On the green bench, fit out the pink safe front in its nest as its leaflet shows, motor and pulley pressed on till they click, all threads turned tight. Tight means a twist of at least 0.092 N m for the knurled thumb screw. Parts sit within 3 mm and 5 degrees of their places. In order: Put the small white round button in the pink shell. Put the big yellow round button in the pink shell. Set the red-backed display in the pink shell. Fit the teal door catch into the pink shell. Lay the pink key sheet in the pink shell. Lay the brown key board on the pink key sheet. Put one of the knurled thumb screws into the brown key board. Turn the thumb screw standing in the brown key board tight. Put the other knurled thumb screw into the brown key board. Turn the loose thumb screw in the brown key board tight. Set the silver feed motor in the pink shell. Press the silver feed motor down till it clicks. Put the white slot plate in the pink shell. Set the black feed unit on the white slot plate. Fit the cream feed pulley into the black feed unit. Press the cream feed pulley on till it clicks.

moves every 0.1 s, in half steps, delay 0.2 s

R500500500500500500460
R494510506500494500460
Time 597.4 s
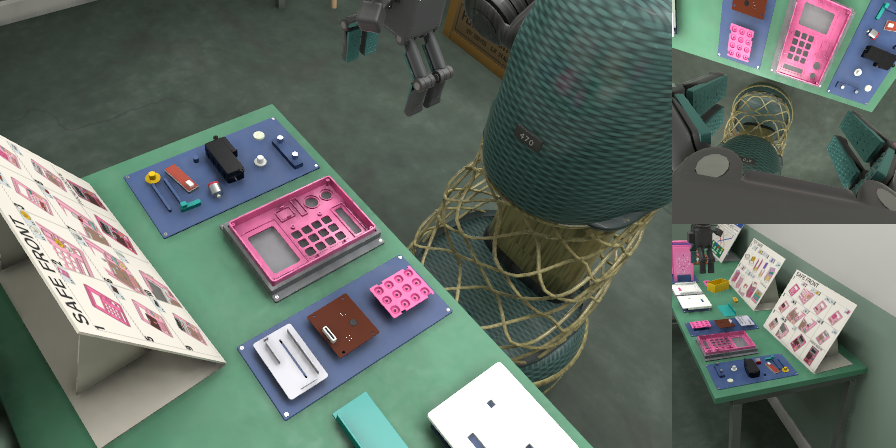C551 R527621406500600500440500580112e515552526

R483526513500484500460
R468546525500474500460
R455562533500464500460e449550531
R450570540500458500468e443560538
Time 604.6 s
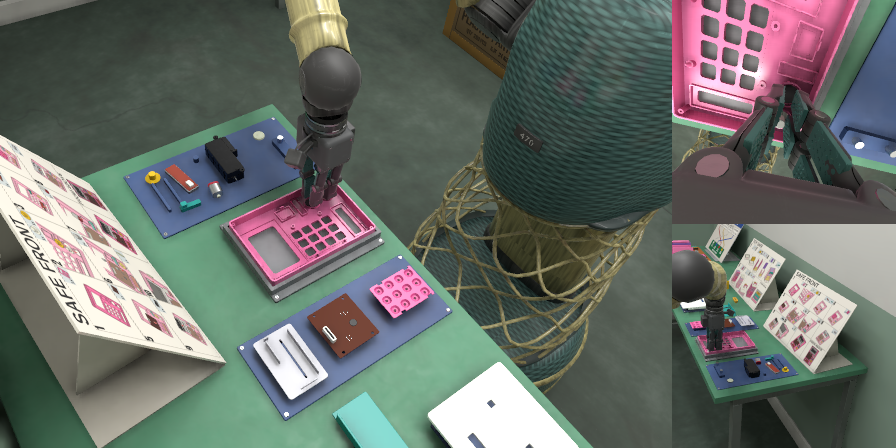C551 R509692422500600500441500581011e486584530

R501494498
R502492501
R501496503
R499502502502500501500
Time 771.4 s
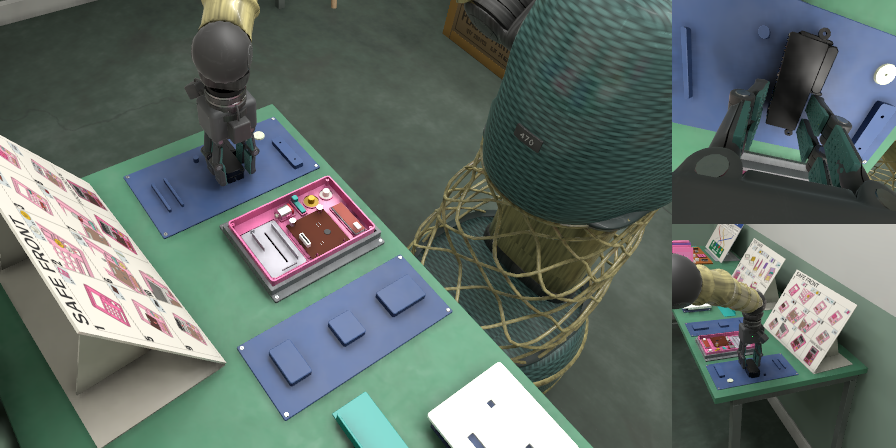C551 R470693435500600501582500557044e489584543

hold
hold
hold
R501500498500500500488
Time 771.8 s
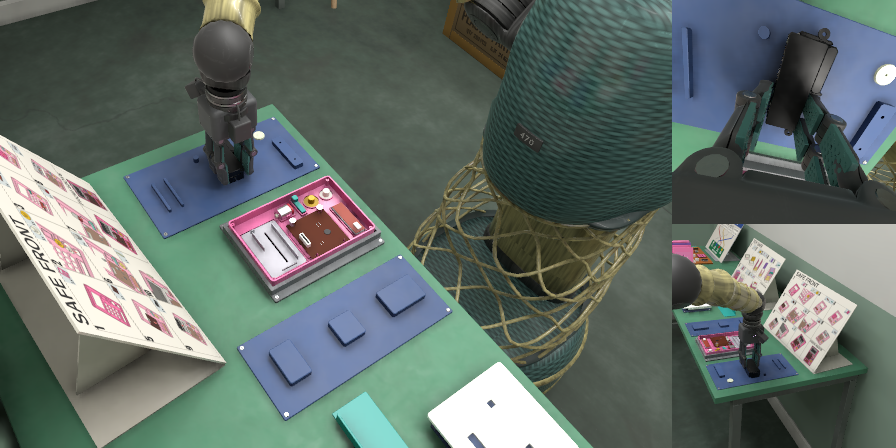C551 R470693435499600500582500558036e489584543

hold
hold
hold
hold
hold
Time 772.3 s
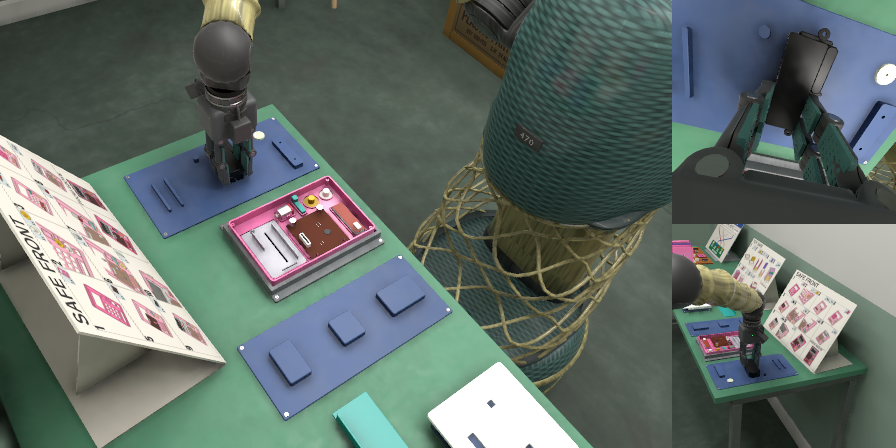C551 R470693435499600500582500557032e489584542

R500486500
R501472498500496500500
R506466489500474500500e503498503
R511468479500450500500e494508498
R514480471500428500500e487516489
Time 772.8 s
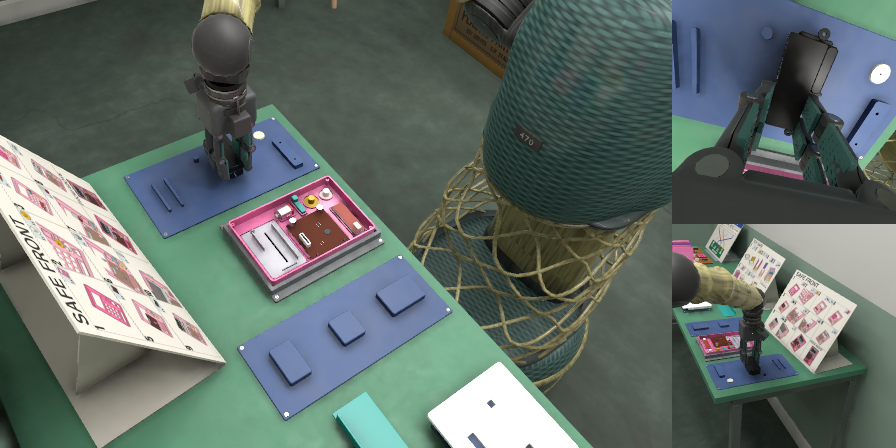C551 R471688434499600500577501564032e490583543

R517488468500414500500e482522483
R519494464500408500500e482524479
R519494464500406500500e482522477
R519494464500408500500e482522477
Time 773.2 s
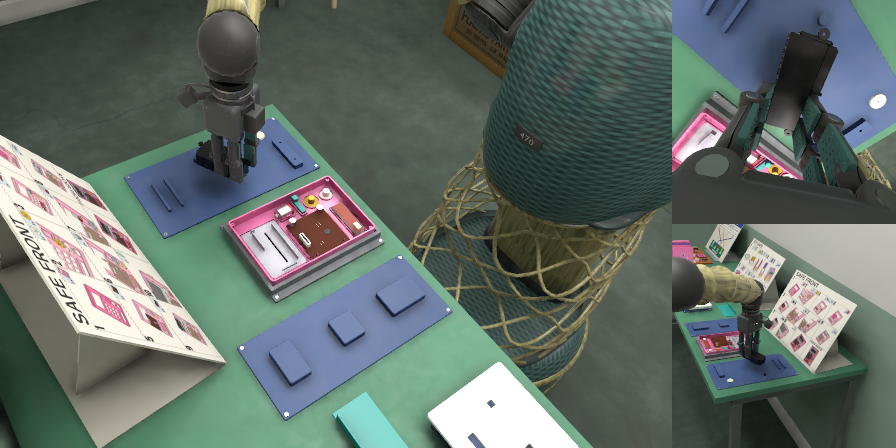C551 R474685427499600500527500596032e487586540

R519494464500408500500e482522477
R519494464500406500500e483520475
R517494463500406500500e483520475
R517494463500408500500e486520474
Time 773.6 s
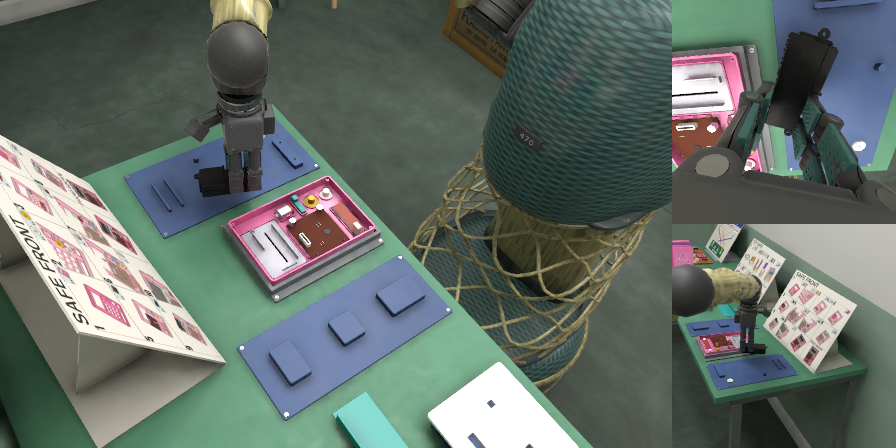C551 R478684419499600500458500591032e483591535

R519494464500408500500e486520474
R519494464500408500500e486518474
R519494464498408499500e488518473
R518496466500408500500e488518473
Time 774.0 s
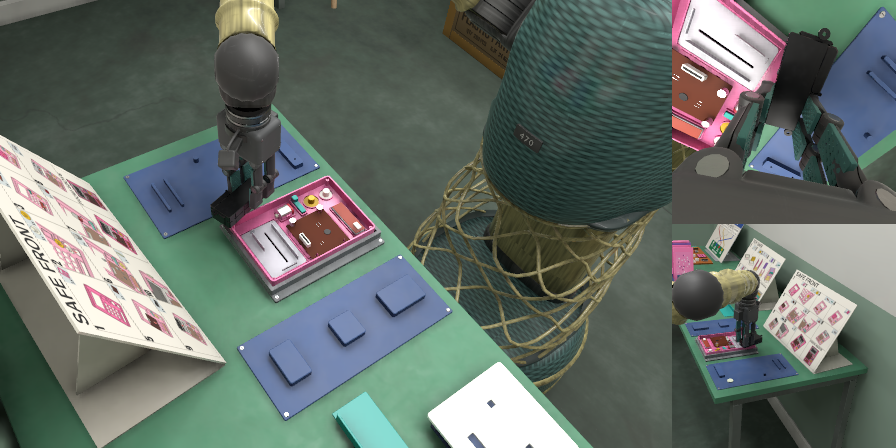C551 R482682411500600500406500534032e480595529

R516494465500406500500e489518471
R517496463500408500500e489516469
R518502466500412500500e489520471
R513514475499432502500e489522477
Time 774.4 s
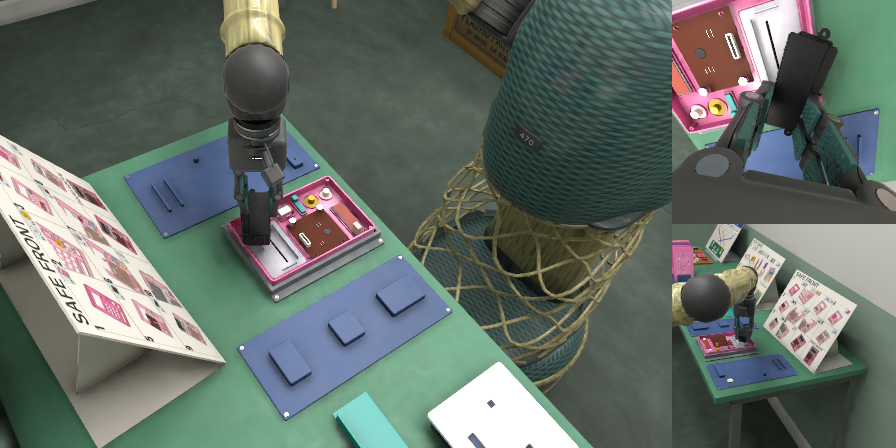C551 R486682404500600500403500474032e478599522

R508524484500458500500
R503518492498480499500
R501506496
R502498501
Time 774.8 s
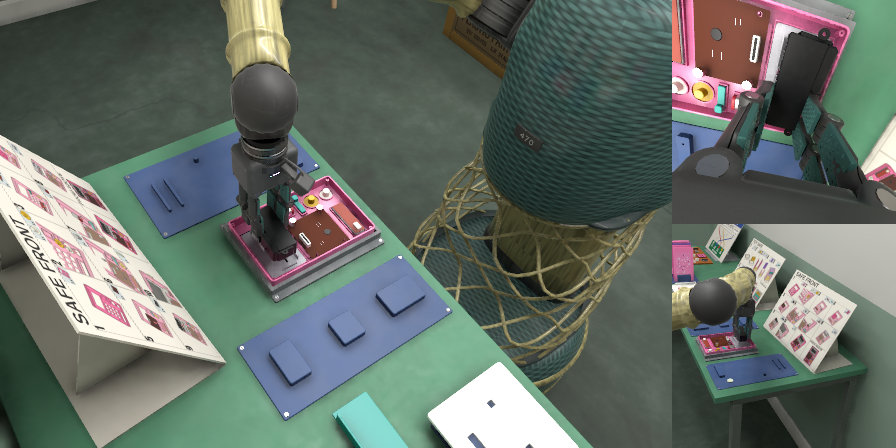C551 R488685400500600500419500442032e476603518

hold
hold
R503504497
R504508495
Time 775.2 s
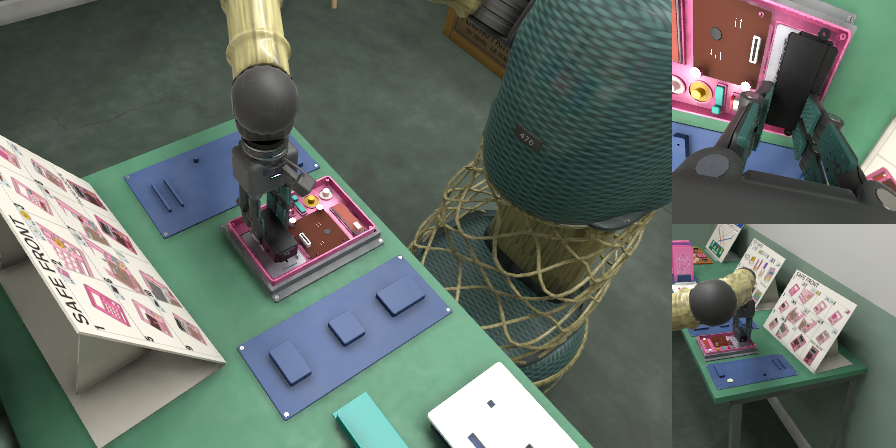C551 R488685400500600499419499442032e476603518

R503510497
R501510498
R500508500
R500508500
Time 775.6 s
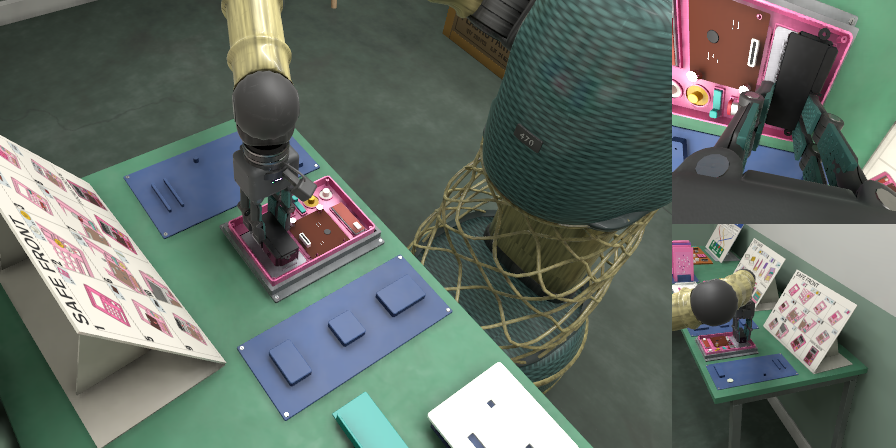C551 R488687399500600499419499442032e475603517

R499504502
R499502504
R499504504
R500506500
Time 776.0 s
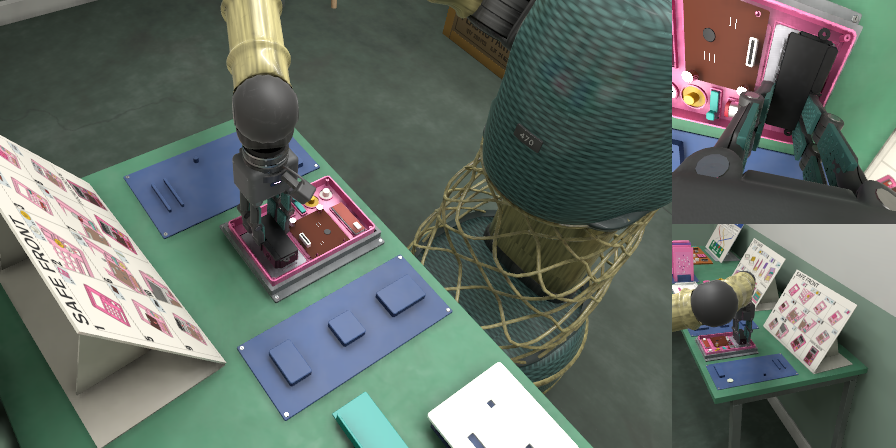C551 R488689400500600499419499442032e475604518

R501506498
R503506499
R503504497
R504500495
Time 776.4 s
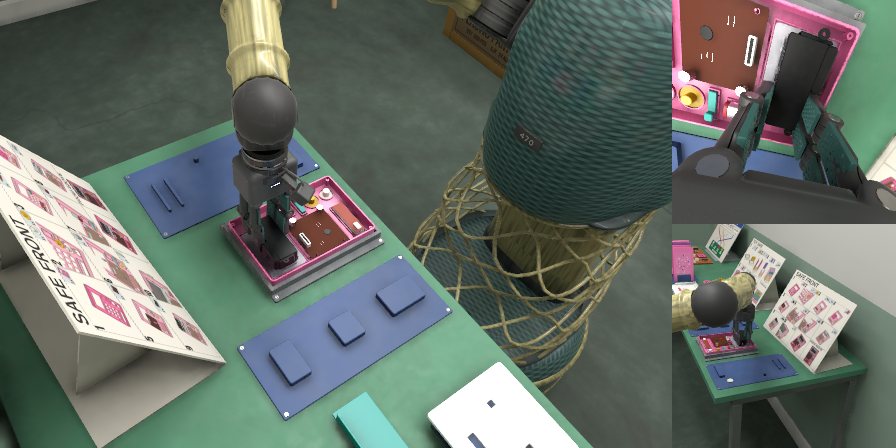C551 R488690400500600499419499442032e475604517

R504498495
hold
hold
R500500500500500500500
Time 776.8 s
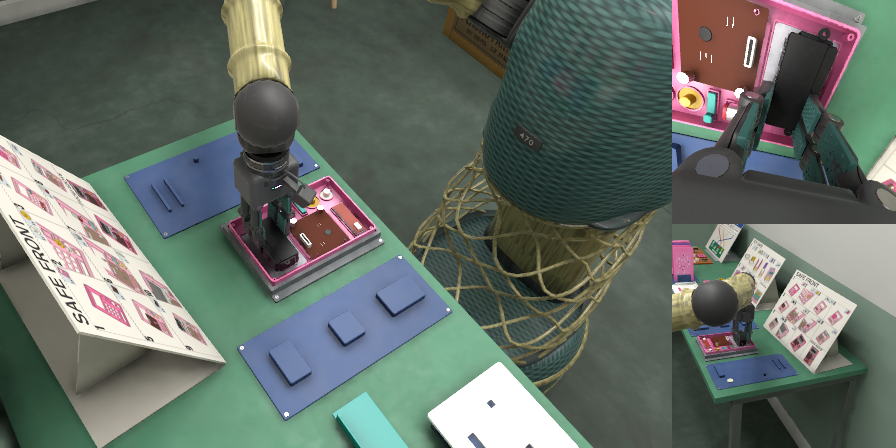C551 R488690399499600500419499442032e475604516

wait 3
R503498499500500500510
R503498499500500500508
hold
R500500500
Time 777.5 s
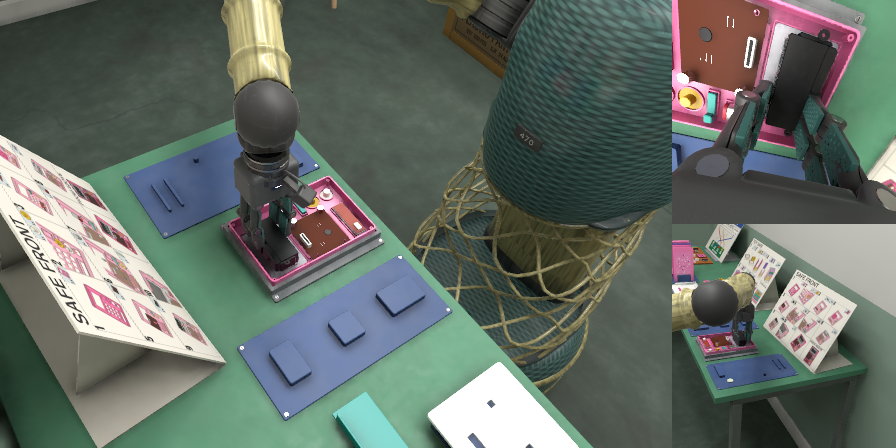C551 R488690399499600500419499442041e475604516

R500496500
R501482498
R502468501501502498500
R501456511502512494500
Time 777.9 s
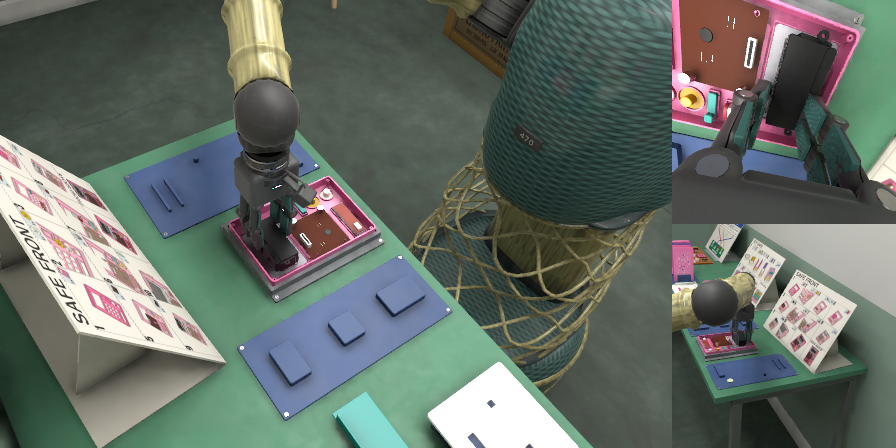C551 R488689399499600500419499442040e476603516

R499460523506526489493e503494522
R496476537511542480500
R493494546513552473500
R491500552516558472500
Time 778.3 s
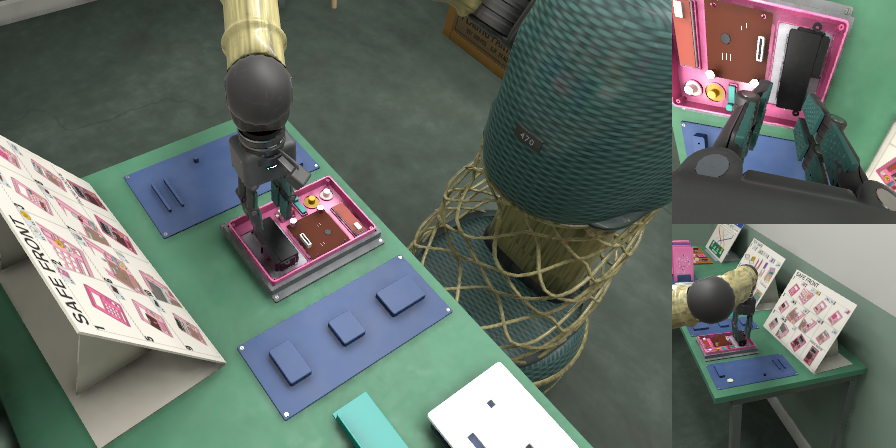C551 R488681404508600503410509458033e476601521

R493502552518558472500e497516539
R493500551520556473500e495522539
R492502550522554472500
R493502551525554470500
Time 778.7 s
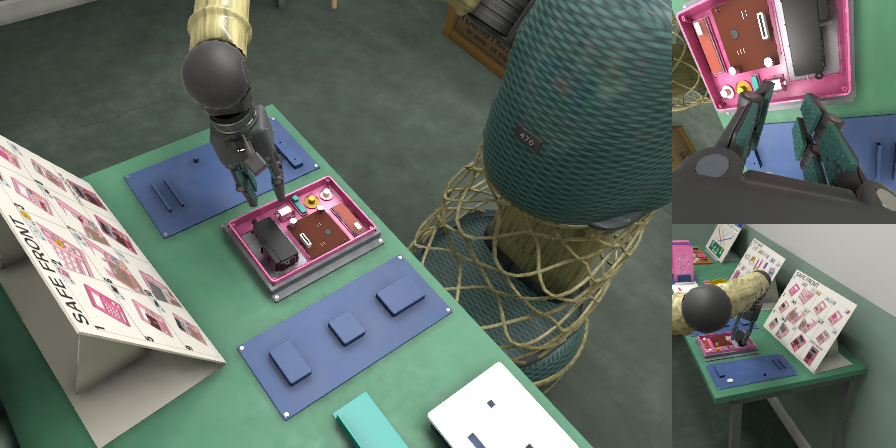C551 R486681415531595507405531502033e476604530

R493500552525554470500
R493500552527552471500e500522544
R493500552527550469500
R491502552530550468500
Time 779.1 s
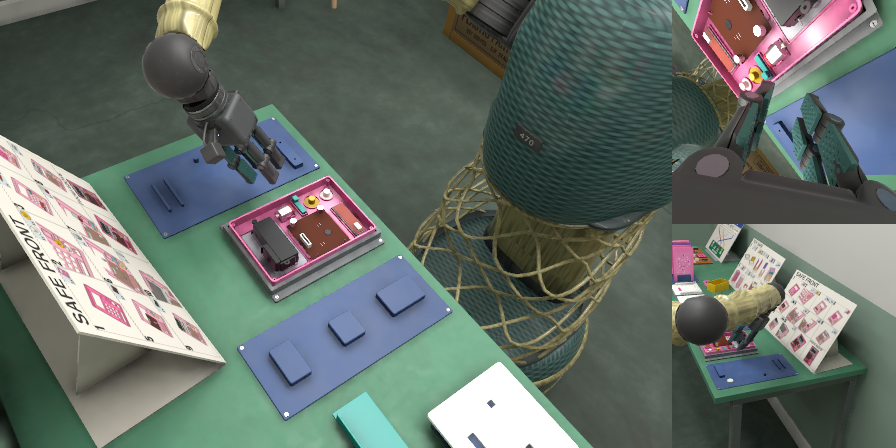C551 R484681427553584507423545545033e476608539

R491500552530548468500
R493500552531546466500
R492500554533544465500e505526546
R490500556536542463500e507528549
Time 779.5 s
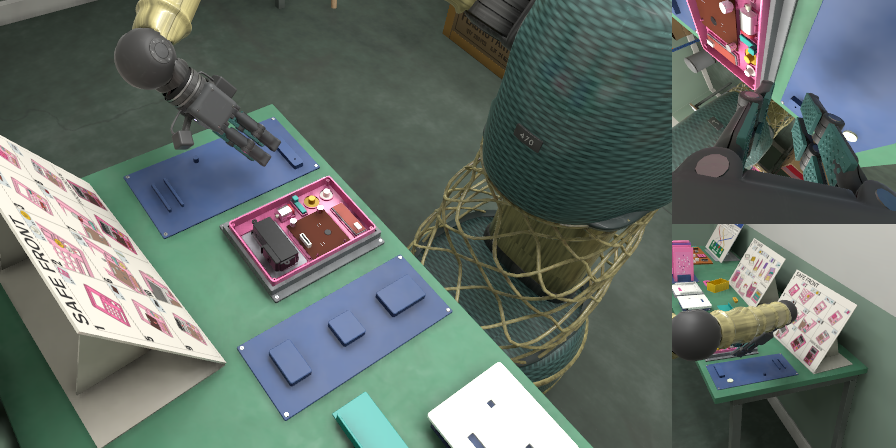C551 R482682438574568500458546578033e477612549

R490500554534540463500e509526549
R492500554534538461500e511524550
R492500556535536459500e511530550
R490502556536536457500
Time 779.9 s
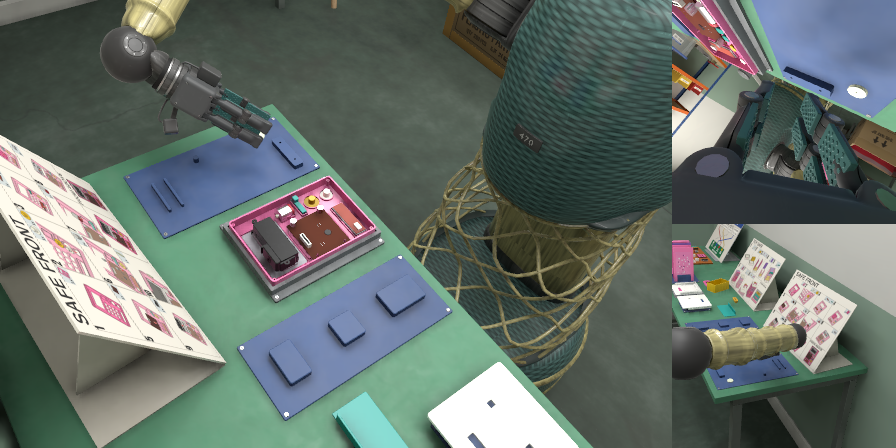C551 R480682450588546490496528596033e478618560

R490506549532530460500
R494518536522520472500
R498522518511512485500
R500514506
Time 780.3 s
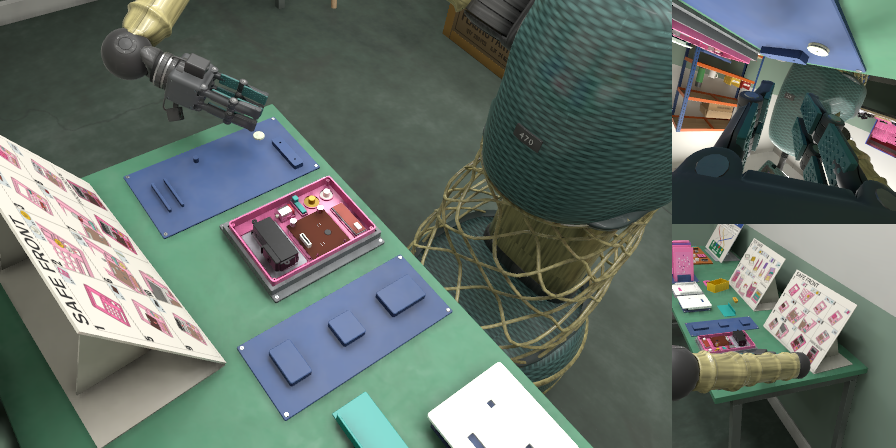C551 R477684461594525477523503597033e481624570

hold
hold
hold
hold
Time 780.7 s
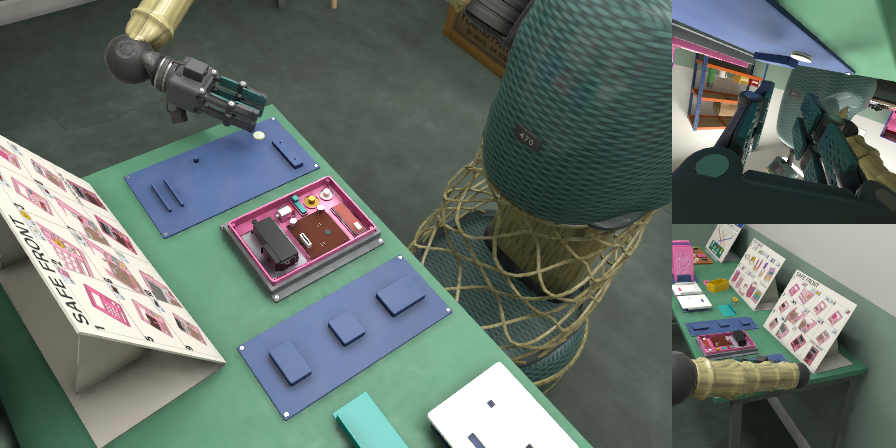C551 R477685462594523476525501597033e481625571

R502518501503500499497
R504536499
R504538499
R502528501
R502514501
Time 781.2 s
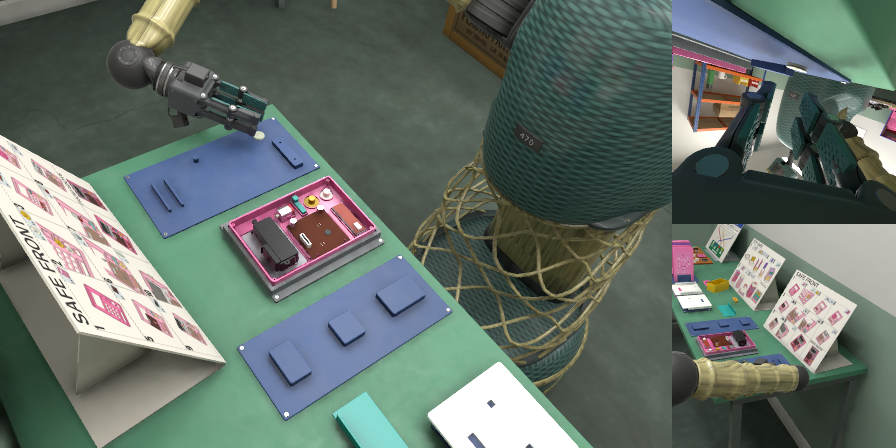C551 R477691462594523476525499597030e480626569

hold
hold
R501498498499500502494
hold
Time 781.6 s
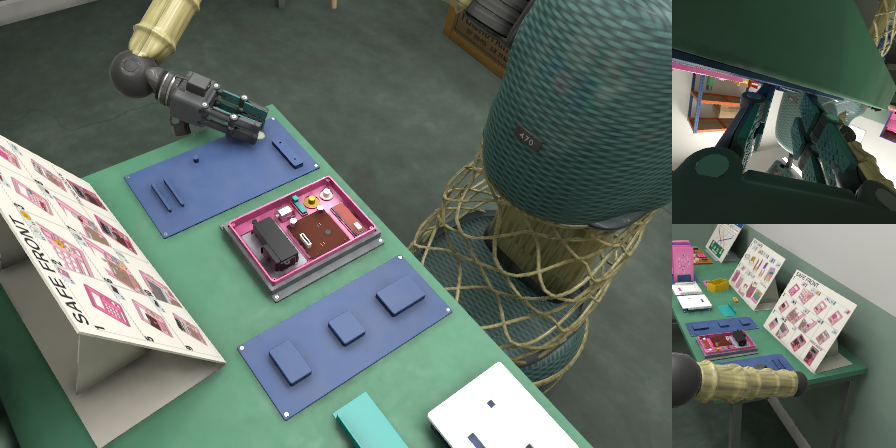C551 R477693462594523476525499597030e480626568

hold
hold
R502498501502500501476
hold
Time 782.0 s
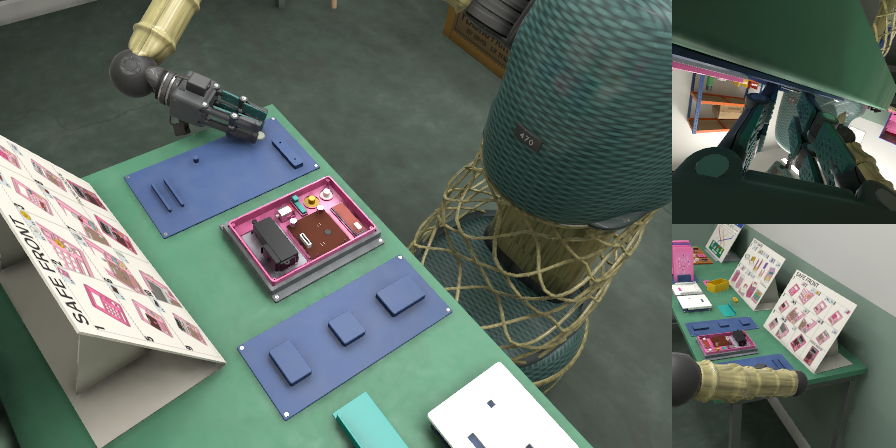C551 R477693462594523476525500597024e480626568

R501500498500500500500
R501500498
hold
hold
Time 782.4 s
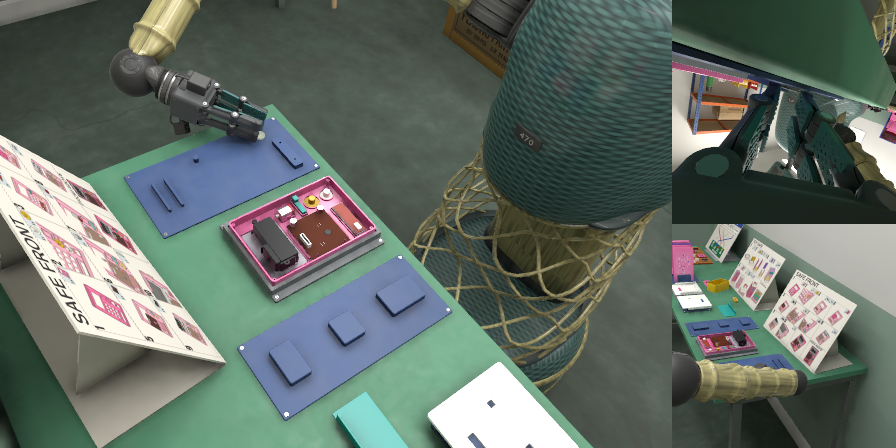C551 R477693462594523476525499597020e480626568

hold
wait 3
R503484499
R501470496499498502500e504498508
R503466486490490511500e500488494
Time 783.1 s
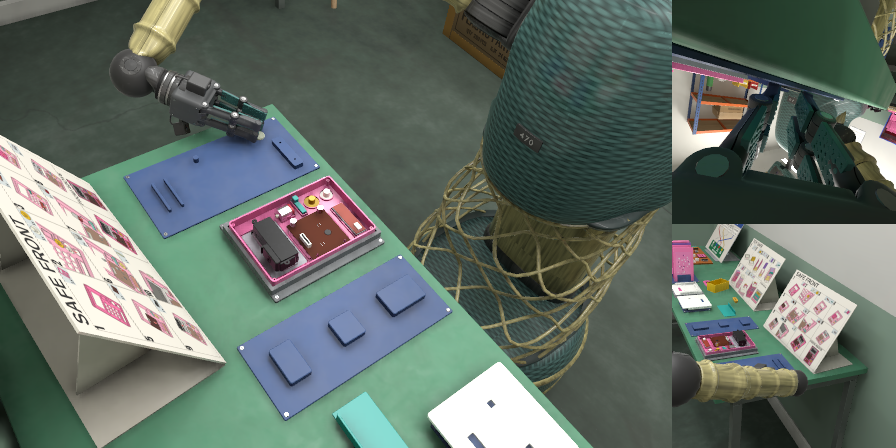C551 R478691462594524476525500597020e480626569

R504470476482482521500e495480477
R506478464475472530500e489476463
R506486458469466536500
R505492455466462537500
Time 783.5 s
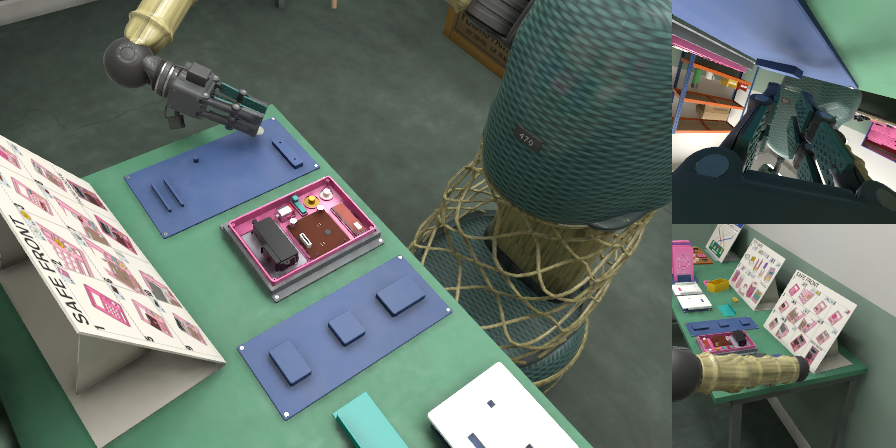C551 R478686457593534485511514598020e479622565

R505492455466462537500
R504492457466460537500
R504492457467458535500
R502492456468456533500e494482462
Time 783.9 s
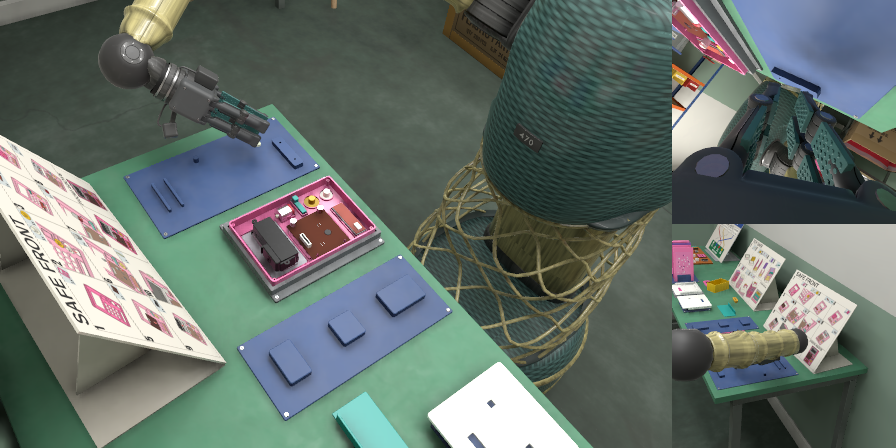C551 R479684447581559501471540587020e477616555

R502492456468456531500e494486466
R503492459469456530500e496482467
R504490457471454528500e498480468
R504490457473452529500
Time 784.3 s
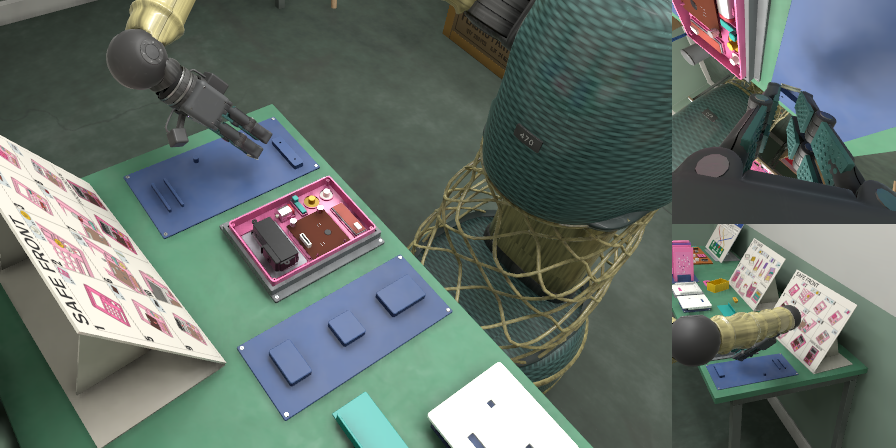C551 R479683439566575509439547564020e476612546

R503492459473450529500
R503492459474450527500
R504492457476448528500e499486472
R501492458478448528500
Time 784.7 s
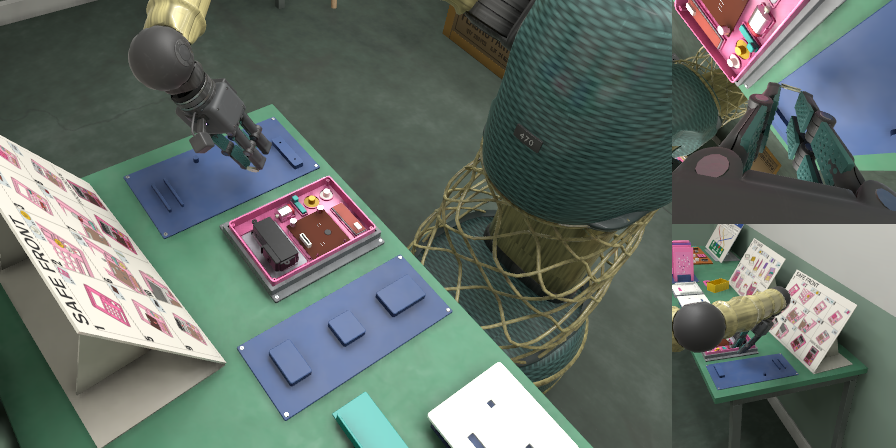C551 R480681429545588513413541526020e476608539

R503494459478448526500
R501492458479446525500
R502492456481446525500e501488477
R504494457484446528500e501490479
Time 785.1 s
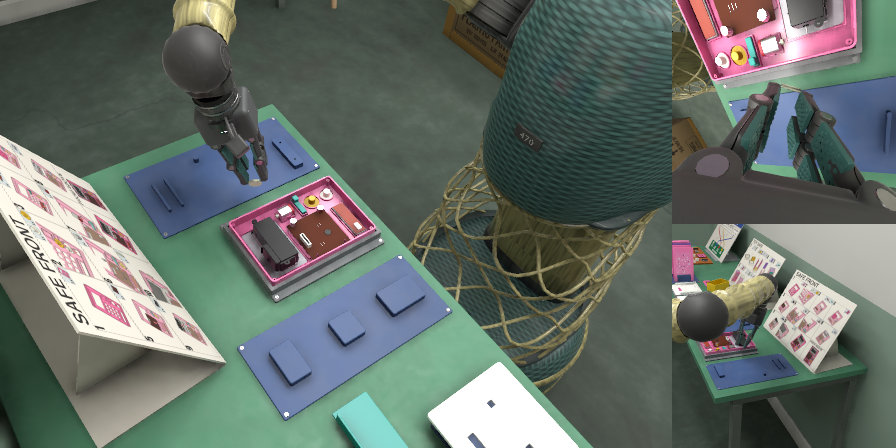C551 R481679419519598510405521477020e476604533

R503496461485448526500e501492484
R502508469489458520500e500498487
R503520480491472514500
R501516490496488507500
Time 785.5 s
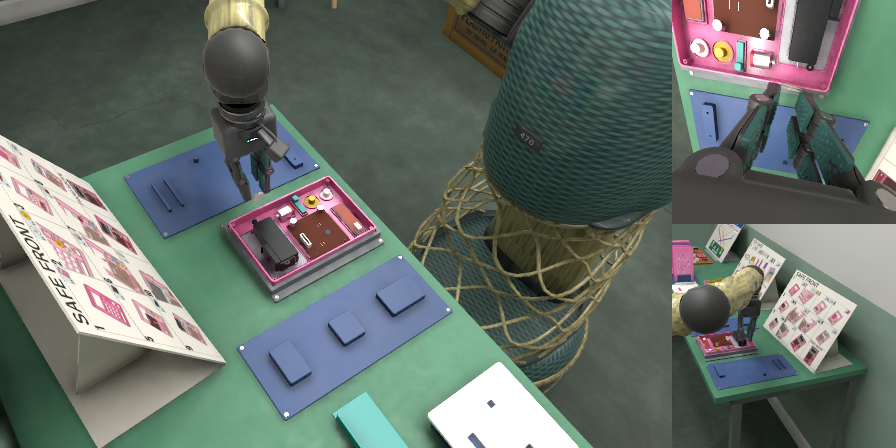C551 R481679412501600505416503446020e476603529

hold
R500498500500500500500
R500500500
R500502500
R500512500
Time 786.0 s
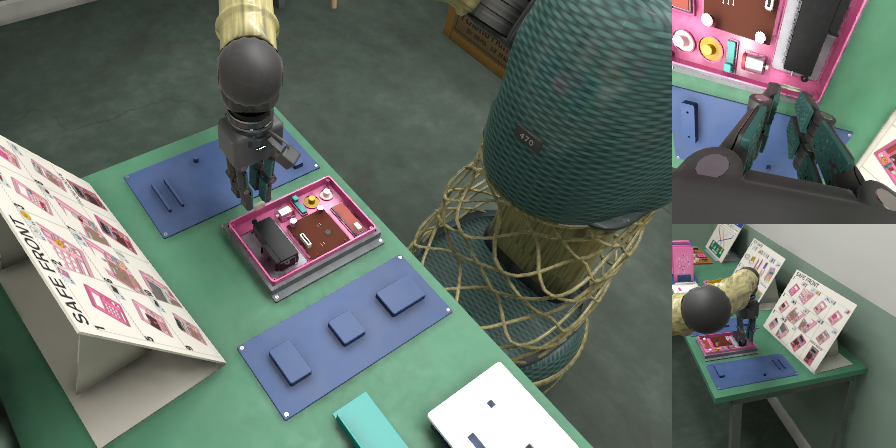C551 R481681411498600502419499442020e476603528

R501522498
R501526498
R501522498
R501516498
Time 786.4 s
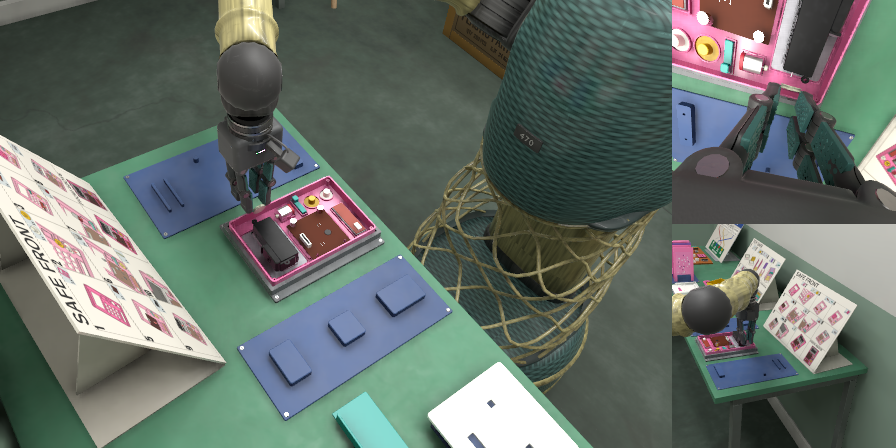C551 R481685410498600503419500442020e476604527

R501514498
R501512498e494512500
R503510499
R503508497
